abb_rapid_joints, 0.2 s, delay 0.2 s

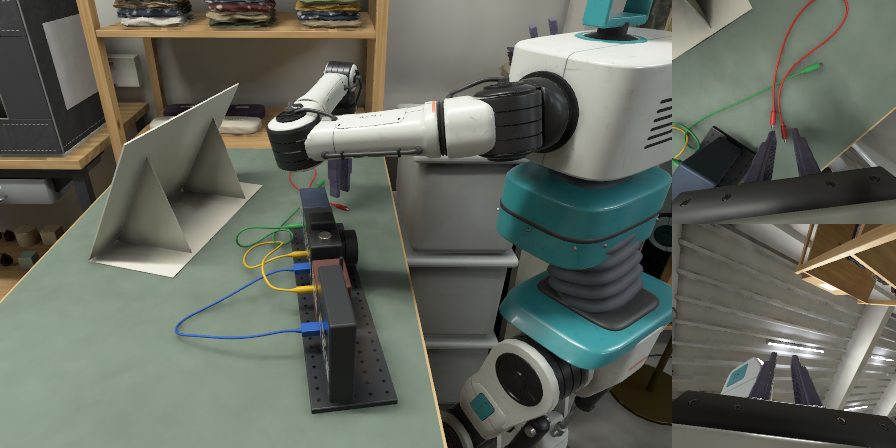R joints -17 8 -8 137 -18 49 -39, 285 -132 406, 16 36 92, 62 69 -38, 26. L joints 74 44 -73 97 -101 97 71, 485 227 53, 0 0 -100, 35 -94 0, 28. Torso joints 376. Base. Camera -362 783 549, 73 -47 -51, -54 -84 1
T_ROB_R: MoveAbsJ [-17.1,8.2,-7.7,137.3,-18.2,49.4,-39.1], vmax, fine, tool0;
T_ROB_R: g_MoveTo 25.9;
T_ROB_L: MoveAbsJ [74.0,44.2,-73.2,96.5,-100.8,96.6,70.7], vmax, fine, tool0;
T_ROB_L: g_MoveTo 28.3;
Set_torso [376.2];
Set_base [0.0,0.0,0.0];

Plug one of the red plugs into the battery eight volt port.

T_ROB_L: MoveAbsJ [71.7,44.3,-74.1,97.5,-102.5,94.5,72.4], vmax, fine, tool0;
T_ROB_L: g_MoveTo 17.3;
